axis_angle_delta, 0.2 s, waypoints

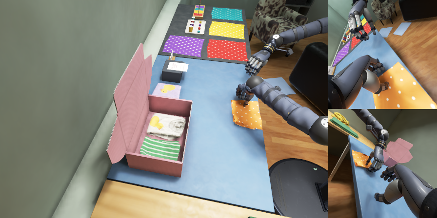R 499 -355 877, 27 38 -88, 51 72 47, 50, tips 15 14 124, 21 79 125, 4 79 125, -12 80 122, -27 82 109. L 542 -188 817, 0 2 -100, 5 100 2, 37, tips 15 -21 124, 21 -73 125, 4 -73 125, -13 -74 122, -28 -75 109. Base. Camera 812 648 1588, 14 -66 -73, -98 -19 -1

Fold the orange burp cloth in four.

right position: 0.0 0.0 0.0; gripper: 5.0; thumb: 0.0 0.1 0.0; index: 0.0 0.0 0.0; middle: 0.0 0.0 0.0; ring: 0.0 0.0 0.0; little: 0.0 0.1 0.0
left position: 0.0 0.1 0.0; gripper: 2.7; thumb: 0.0 -0.6 0.0; index: 0.0 0.5 0.0; middle: 0.0 0.5 0.0; ring: 0.0 0.6 0.0; little: 0.0 0.5 0.0
base: 0.0 0.0 0.0
